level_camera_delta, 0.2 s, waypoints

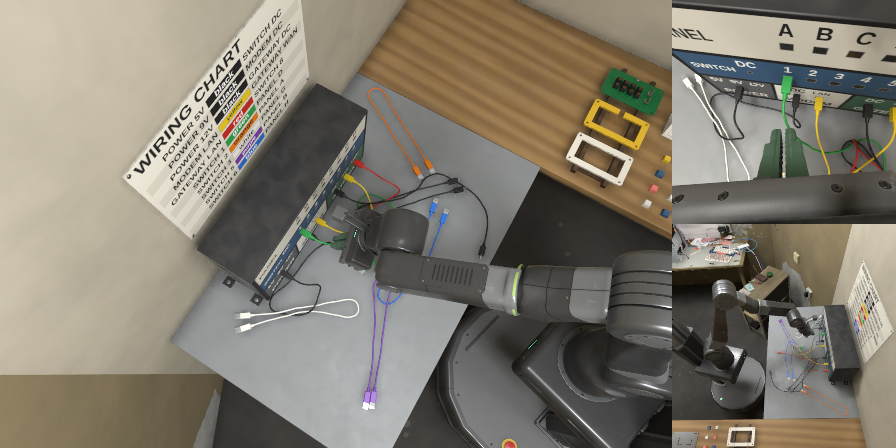R -5 960 260, -50 85 16, 31 0 95, 3. Base. Camera 1878, -1 95 30, 100 1 0

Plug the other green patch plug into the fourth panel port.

R513503497500484500503 B500500500
